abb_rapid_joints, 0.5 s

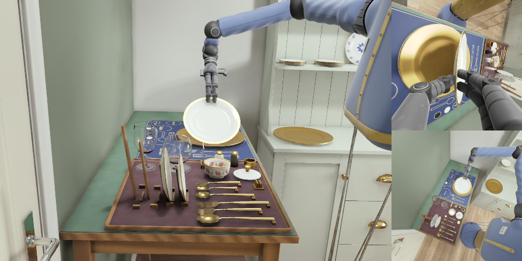R joints 113 71 -129 91 -67 43 10, 663 -537 174, -12 59 -80, -15 79 60, 0, tips 0 -12 176, 15 8 177, -15 9 177. Torso joints 891. Base. Camera 475 1109 510, 15 -95 -28, -99 -16 3
MoveAbsJ [112.8,70.7,-128.9,90.7,-66.9,43.3,10.5], vmax, fine, tool0;
g_MoveTo 0.0;
Set_thumb [0.0,-11.5,176.2];
Set_index [15.2,8.1,177.5];
Set_middle [-15.2,9.3,177.2];
Set_torso [891.4];
Set_base [0.0,0.0,0.0];

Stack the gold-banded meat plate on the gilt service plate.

MoveAbsJ [100.9,66.5,-131.2,77.0,-59.4,54.3,1.4], vmax, fine, tool0;
Set_thumb [0.0,6.1,167.8];
Set_index [15.2,-8.0,169.8];
Set_middle [-15.2,-4.3,170.8];
